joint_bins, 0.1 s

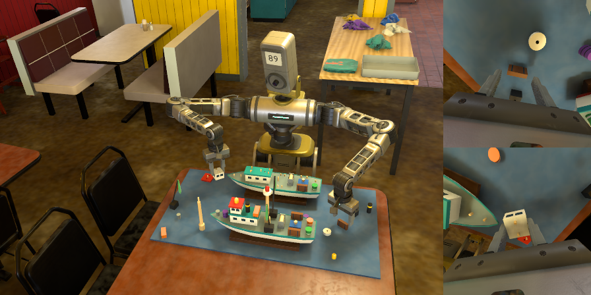R joints 113 68 -109 130 -83 86 22, 333 -251 128, 1 0 -100, 62 -78 1, 41. L joints 105 48 -120 88 -79 82 1, 462 308 64, -14 9 -99, -57 -82 0, 64. Torso joints 316. Base. Camera 1723 229 1212, -80 -26 -55, -27 96 -6

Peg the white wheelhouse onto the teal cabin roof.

132 122 133 129 136 129 149 71 128 128 128 128 128 128 128 148 128 128 128 128
